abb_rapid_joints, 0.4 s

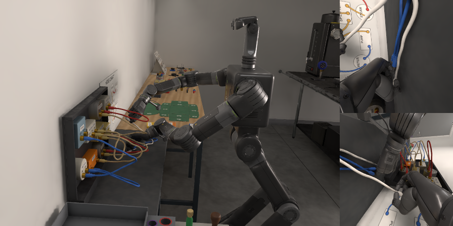R joints 73 49 -87 86 118 -31 -107, 582 -160 953, 70 18 -69, -25 97 0, 0, tips 16 37 106, 19 54 109, 7 45 63, -10 43 56, -22 42 51. L joints 49 -2 -80 67 -9 -72 26, 554 -43 822, 46 56 -69, -78 63 -1, 0, tips 17 -36 106, 18 -59 107, 7 -43 74, -10 -40 66, -21 -39 60. Torso joints 346. Base. Camera 309 1445 1513, 3 -96 -29, -100 -4 4
T_ROB_R: MoveAbsJ [73.3,48.7,-86.6,85.6,117.7,-31.3,-107.4], vmax, fine, tool0;
T_ROB_R: g_MoveTo 0.0;
T_ROB_R: Set_thumb [16.3,37.4,106.4];
T_ROB_R: Set_index [18.6,54.3,108.9];
T_ROB_R: Set_middle [6.8,44.7,62.8];
T_ROB_R: Set_ring [-9.9,42.8,56.0];
T_ROB_R: Set_little [-21.6,41.6,51.2];
T_ROB_L: MoveAbsJ [49.4,-1.6,-79.5,67.4,-9.1,-71.5,26.1], vmax, fine, tool0;
T_ROB_L: g_MoveTo 0.0;
T_ROB_L: Set_thumb [16.8,-36.5,106.2];
T_ROB_L: Set_index [18.4,-58.9,107.4];
T_ROB_L: Set_middle [6.5,-43.1,74.4];
T_ROB_L: Set_ring [-9.6,-39.9,66.4];
T_ROB_L: Set_little [-21.3,-39.3,59.7];
Set_torso [345.9];
Set_base [0.0,0.0,0.0];

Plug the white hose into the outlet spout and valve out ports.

T_ROB_R: MoveAbsJ [73.4,48.7,-86.6,85.6,117.7,-31.4,-107.4], vmax, fine, tool0;
T_ROB_R: g_MoveTo 0.1;
T_ROB_R: Set_thumb [17.8,45.5,102.3];
T_ROB_R: Set_index [20.2,46.1,103.9];
T_ROB_R: Set_middle [6.8,44.5,63.5];
T_ROB_R: Set_ring [-10.2,42.4,56.2];
T_ROB_R: Set_little [-20.9,40.7,51.9];
T_ROB_L: MoveAbsJ [49.1,-1.5,-79.8,67.0,-8.9,-71.4,26.1], vmax, fine, tool0;
T_ROB_L: g_MoveTo 0.6;
T_ROB_L: Set_thumb [17.9,-41.9,103.4];
T_ROB_L: Set_index [19.5,-52.1,104.6];
T_ROB_L: Set_middle [6.5,-43.1,72.4];
T_ROB_L: Set_ring [-9.7,-40.9,64.4];
T_ROB_L: Set_little [-21.3,-39.3,57.7];
Set_base [0.0,0.1,0.0];
